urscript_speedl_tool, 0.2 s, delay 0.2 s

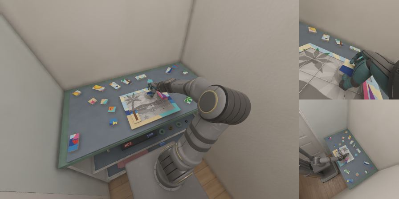R -4 522 533, -42 91 2, -26 -14 95, 24, tips 14 14 91, 13 64 92, 5 38 53. Base. Camera 583, 0 74 67, 100 0 0

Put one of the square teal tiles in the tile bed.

speedl(in_tool([0.114, -0.078, 0.076, 0.09, 0.03, -0.18]), a=5)
rq_move(227)
set_thumb([0.000, 0.000, 0.000])
set_index([0.000, 0.000, 0.000])
set_middle([0.000, 0.000, 0.000])
set_base([0.000, 0.000, 0.00])
